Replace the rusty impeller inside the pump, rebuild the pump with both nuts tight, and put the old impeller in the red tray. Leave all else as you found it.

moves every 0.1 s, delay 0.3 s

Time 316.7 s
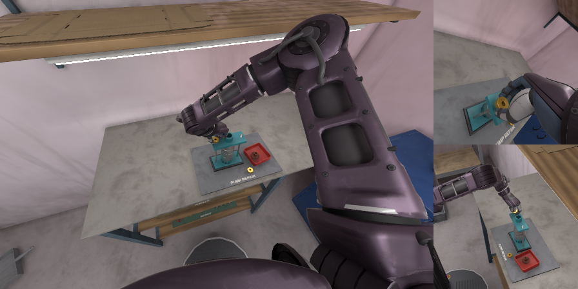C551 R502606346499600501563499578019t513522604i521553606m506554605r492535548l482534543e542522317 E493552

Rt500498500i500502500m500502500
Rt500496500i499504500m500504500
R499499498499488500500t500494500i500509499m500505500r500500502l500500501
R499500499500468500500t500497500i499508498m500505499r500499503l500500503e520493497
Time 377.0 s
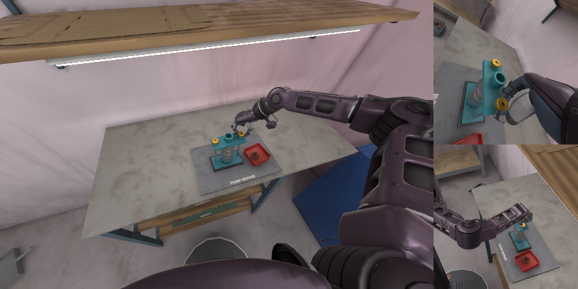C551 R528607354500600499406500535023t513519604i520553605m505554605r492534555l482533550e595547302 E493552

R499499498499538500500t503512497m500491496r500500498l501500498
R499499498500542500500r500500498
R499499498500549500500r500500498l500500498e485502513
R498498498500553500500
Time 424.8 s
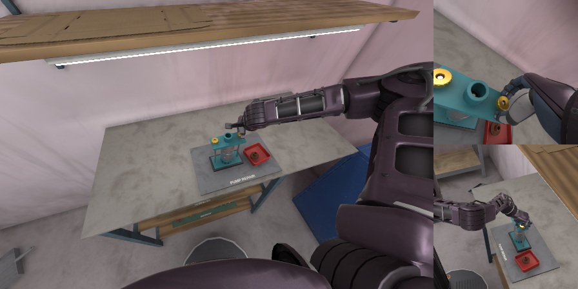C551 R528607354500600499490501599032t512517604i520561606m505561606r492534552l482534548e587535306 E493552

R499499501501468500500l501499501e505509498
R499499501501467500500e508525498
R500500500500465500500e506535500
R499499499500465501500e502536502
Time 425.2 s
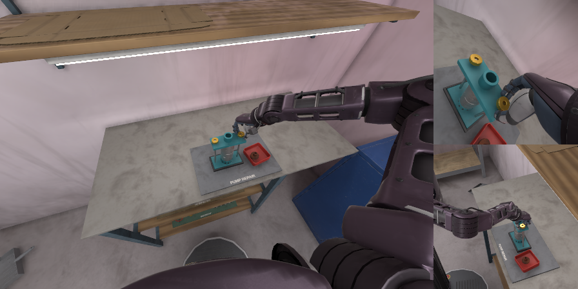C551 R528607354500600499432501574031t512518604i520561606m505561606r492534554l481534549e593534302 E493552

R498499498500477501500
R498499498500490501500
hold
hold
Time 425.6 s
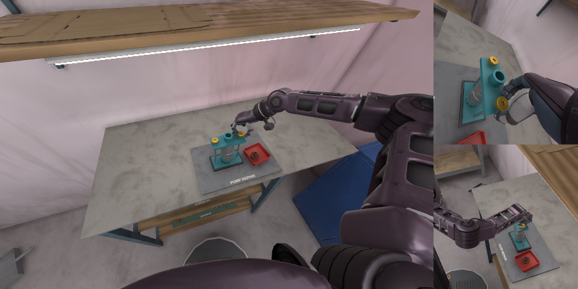C551 R528607354500600500406500534031t512518604i520561606m505561606r492534555l482533550e595546302 E493552

R500500499501501499500t500505500i500493500m500494500
hold
R499500499500501500500t500505500i500493500m500494500
Rt500499500i500495500m500494500
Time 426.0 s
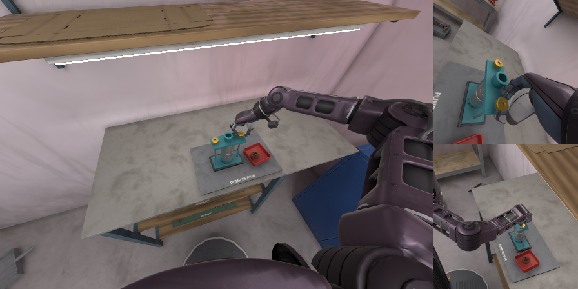C551 R528606354499600499403499526031t512518604i520561606m505561606r492534555l482533550e595548303 E493552

R499500499500501500500t501506499i499495499m500497499
R499500499500503499500t502518495i498491497m500493497r500500498l500501499
R500500499500517499500t503529489i498487495m500489494l500500498
R500500499500532499500t503531488i498485494m500487494r500500497
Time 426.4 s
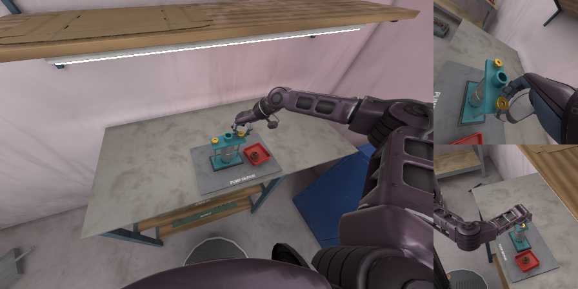C551 R528607354499600500404499527023t512520605i521555606m505555606r492534555l482533550e595548302 E493552

R499500498500539500500i497484494m499486494l501500498
R498500498500539500500r500500498l501501498e506502495
R499499499500534501500t507529488m499485493r500500498e503514498
R500499500500520501500t509529488r500500498l500500498
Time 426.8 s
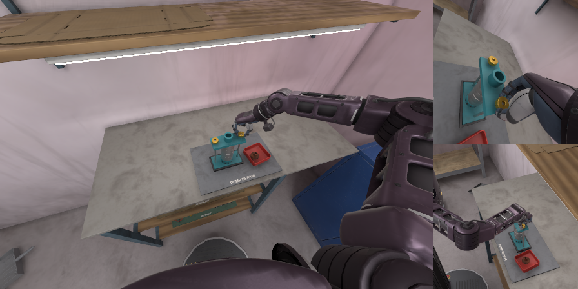C551 R529607354501600500413501549019t511523604i521553606m506555605r492534553l482533548e596545301 E493552

R500499500500507500500t509528489i498486495m500486494r500500498l500500498
Rt508522492i498488496m500488495r500500498
Rt507525490i498487495m500487494r500501498l500500498
R499499499500508500500t507529488i497484494m500485493l500501499
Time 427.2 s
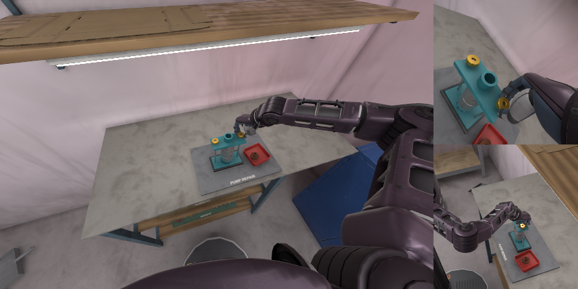C551 R528608354499600499442500581018t509523604i520553606m505555605r492534551l483534546e597548300 E493552

R499500499500528499500l500501499
R499499499500537499500t507529488r499501499
R499499499501525500500l500501499
hold
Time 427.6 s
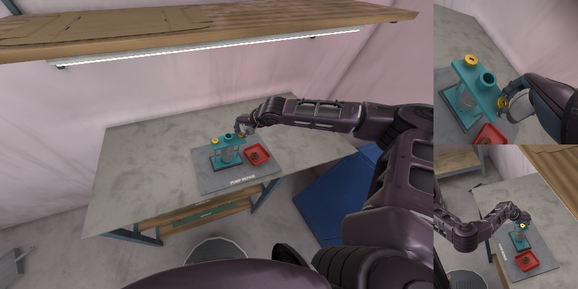C551 R528608354500600499446500584018t511523604i520553606m505555605r492534548l482534544e597548300 E493552

R500499499500502500500
Rt510529488r500501499
hold
R500499499500508500500
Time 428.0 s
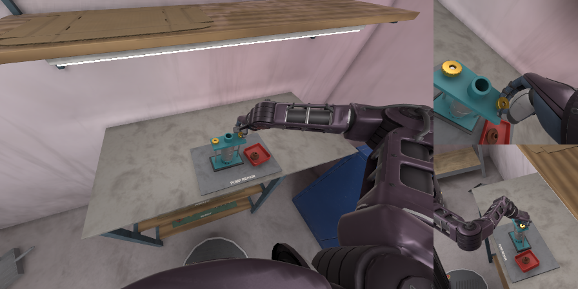C551 R529608354500600500477500597018t509523604i520553606m505555605r491535547l482535543e595550303 E493552

R499499499500528500500
R499499499500537500500
R499499499500525499500
Rt513530488m499484493
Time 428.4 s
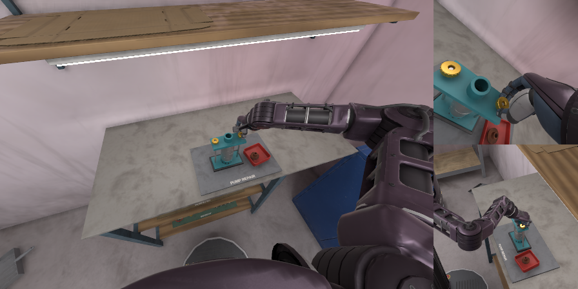C551 R528608354499600500482500598018t510523604i520553606m505555605r491536547l482535543e594550303 E493552

Rt516530488i497487495
hold
Rt511519494i498492497m500489496
Rt502503500i500498500m500498500
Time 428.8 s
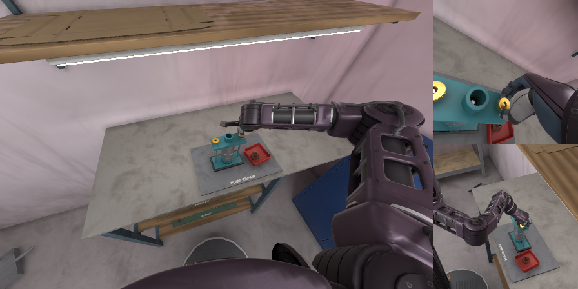C551 R528608354500600500515500599017t506523604i520551605m505556605r491536547l482535543e589551308 E493552

Rt500498500i500502500m500502500e501493499
Rt500496500i500504500m500504500e500492501
Rt502493499i500509499m500507499r500499501l500499501
Rt505494500i499509499e500491500
R499497498t505497501m500502500r500500504l500498504
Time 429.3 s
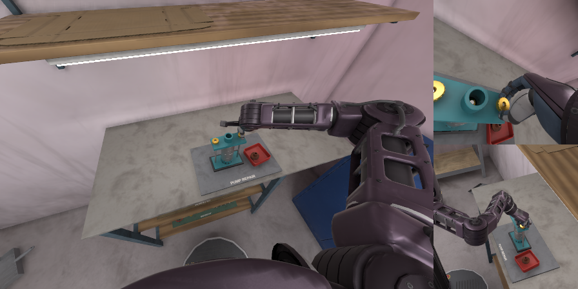C551 R528607354500600500516500599022t505521604i521554606m505557606r491536547l482535543e588551308 E493552

R498491499t504500501i499502500r500499504l500499503e499483500
R496485498500496500500m500499500r500499506l501499505e499475499
R490480496500487500500t502501500e503477496
R485482494500478500500r500500503l501500503e506484494
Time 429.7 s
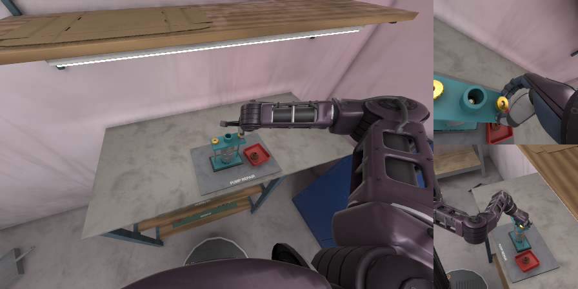C551 R529607354500600499516501599035t510515604i520563605m505563605r491535549l482534545e588549308 E493552

R481489493500472500500r500500502e508494494
R479494493500468500500l500500501e508503495
R478497493500467500500e505503497
R478498493500467501500e503500498
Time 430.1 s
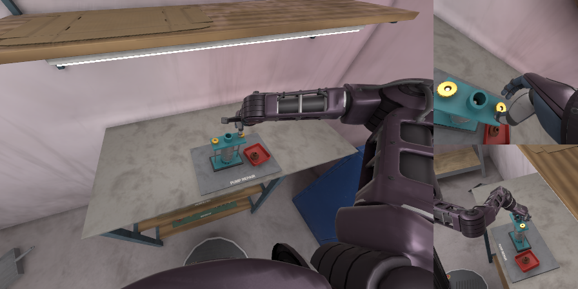C551 R524600353500600500494500600033t512516604i520562605m505562605r492534555l482533549e588540307 E493552

R478497493500466501500e499496500
R478497492500466500500
R478497492501467500500
R478498493501467500500
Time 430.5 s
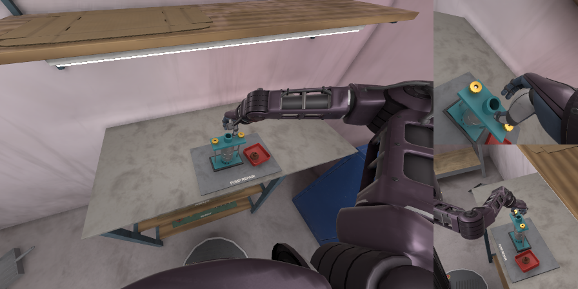C551 R516599350500600499449500586033t512517604i520562605m505562605r492534556l482533550e589540306 E493552

R479500493500467500500
R480506493500470500500
R485517494500478500500
R491523496500486500500
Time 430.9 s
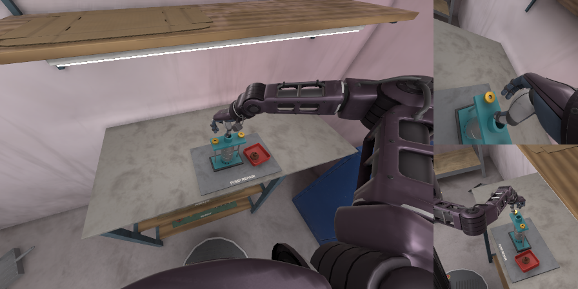C551 R507598347500600500415500552033t512517604i520562605m505562605r492534556l482533550e586539308 E493552

R496520498
R499512498
R500506498
hold
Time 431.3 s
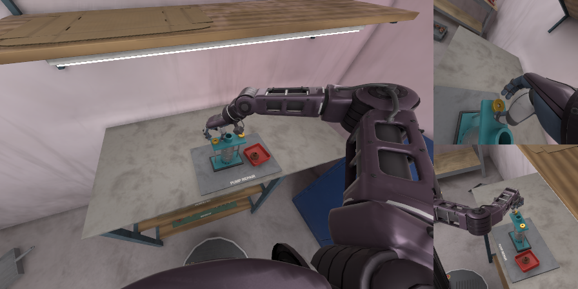C551 R502605345500600499404500527033t512517604i520562605m505562605r492534556l482533550e582544311 E493552

R499500499
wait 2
Rt500505500i500496500m500495500
R499500499
Ri500496500m500495500
R499500499500501500500t500504500i500496500m500495500
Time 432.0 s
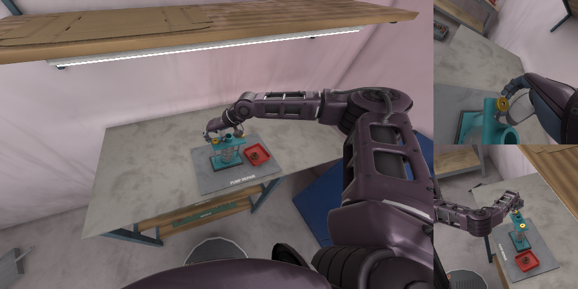C551 R502607345500600500404500527033t512517604i520562605m505562605r492534556l482533550e581546312 E493552

Rt500499500i500496500m500495500
R498500499i500496500m500499500
R498500499500501500500i500496500
R499501499500504500500t501508499i500499500m500496499
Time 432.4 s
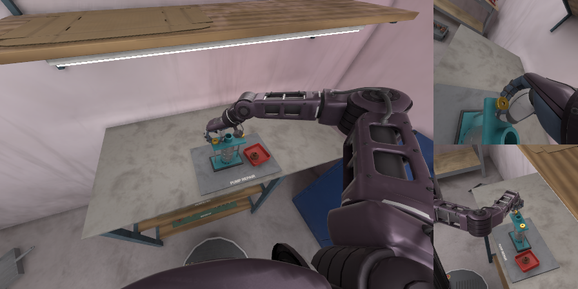C551 R502608346500600500404500527024t512521605i520557605m505556605r492534556l482533550e581546312 E493552

R500501498500516500500t502520495i499495498m499491496r500500498l500500498
R500501498500528499500t503524493i499493497m499489496l501500498e503497498
R499500498500537499500t503521493i499492497r500500497e503513499
R499500499500544500500t506522493i499490497m500487495l501500498
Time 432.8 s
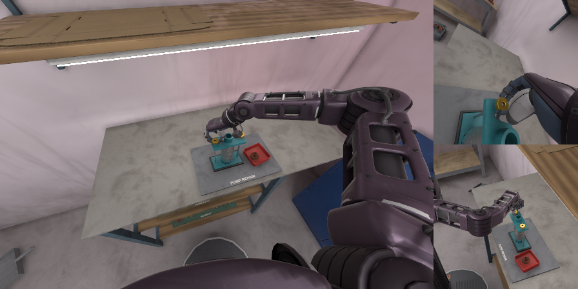C551 R502608346500600499405500530023t512519605i520554605m505555605r492534556l482533550e581546312 E493552

R499499501501538501500t507524491i498490497m500484493r500500498
R500499501501521501500t507527490i498489497m499482492r500500498l500500498
R500499500t508528488i498489496m498481491r500500498l500500498
Rr500500498
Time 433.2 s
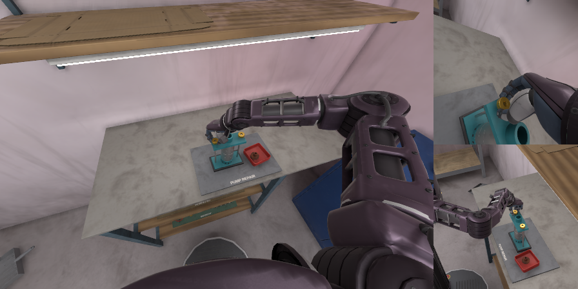C551 R502608345500600499429501571019t509523604i520553604m505556606r492534553l483533548e582549312 E493552

Rt509528488r500500498l500500498
R500499500500508499500
R500500500500523499500
R500499500500526500500t509528489r500501498l500501499
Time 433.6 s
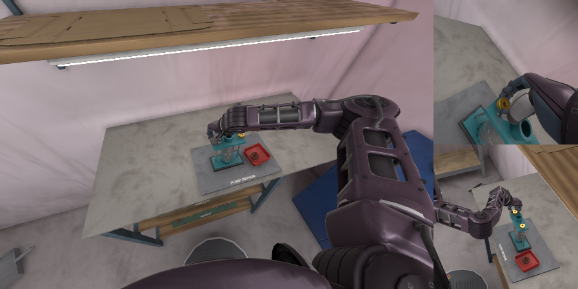C551 R502608345499600500443500582018t509523604i520552605m506556606r492534550l482533545e581551313 E493552

R499499499500516500500
hold
Rt510528489r500501499l500501499
hold
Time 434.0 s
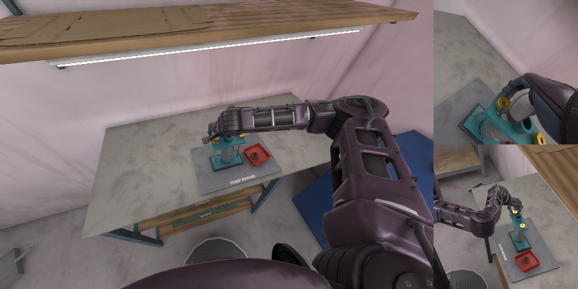C551 R502608346500600500464500593018t510523604i521553605m506555606r492534549l482533544e577552314 E493552

R499499499500509500500e492492504
R499499499500524500500t511528488i497488496r499501500
R499499499500526500500
R499499499500515500500
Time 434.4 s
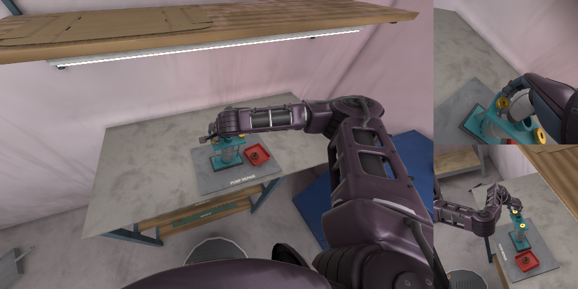C551 R502608345500600500468500595018t510523604i521553605m506555606r492535547l482535543e576553315 E493552

R499499498500505500500
Re493480503
hold
R498500498500509499500
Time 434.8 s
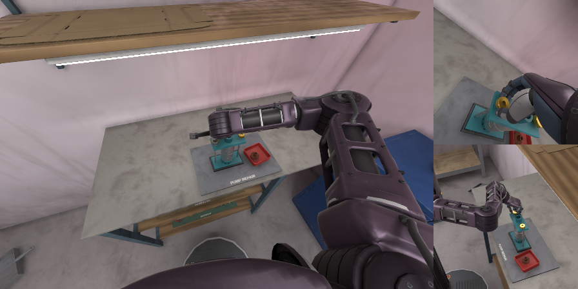C551 R502607346499600500495500600018t512523604i521553605m506555606r491536547l482535542e571551317 E493552

R498500498499526500500e462447508
R498499498500530500500e458449507
R499499499500518499500
hold
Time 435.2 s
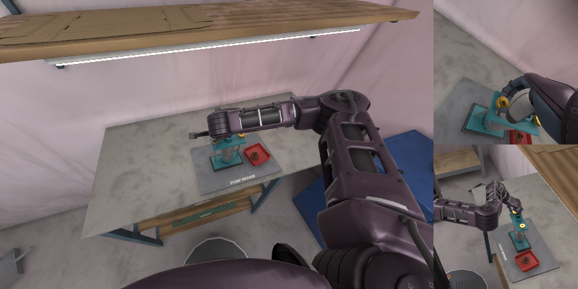C551 R501608345499600500500500600018t513523604i521553605m506555606r491536547l482535542e568549318 E493552

R500499498500501500500
hold
hold
R499500498499522500500e470477499
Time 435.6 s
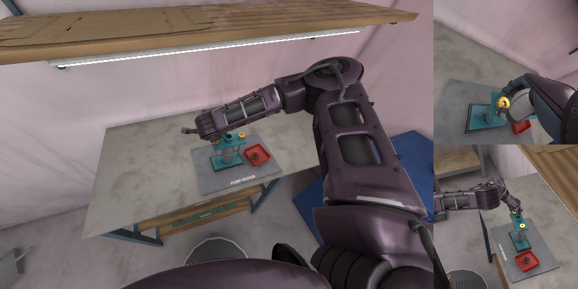C551 R502608346500600500526500597018t513523604i521553605m506555606r491536547l482535542e558537320 E493552

R499499498500540500500e448465497
R498498498501532499500
R499499498500513499500e485494499
hold
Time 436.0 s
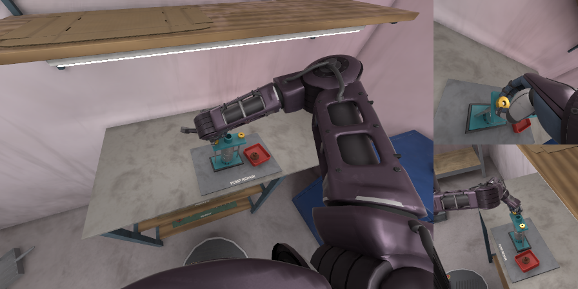C551 R501608345499600499536501593018t513523604i521553605m506555605r491536547l482535542e553533319 E493552

R501499497t501524490i497488495m499480490
Rt500519493i498491496m499485493
Rt500507498i499497499m499495498e499497499
R499499497500499500500t500499500i500501500m498501500
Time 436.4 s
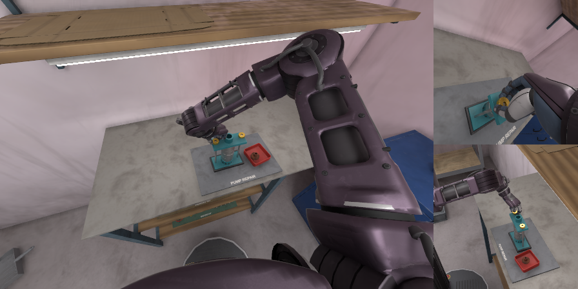C551 R502608345500600500561500579016t518525604i521552605m506556606r491536547l482535542e544527318 E493552

R500499498t500497500i500503500m499503500e496494498
Rt500495500i500505500m500504500e496494498
R499500499500499500500t497493500i499508500m500505499r500500501l500499503
R499500499500495500500t495495500i499508500m500503499r500498505
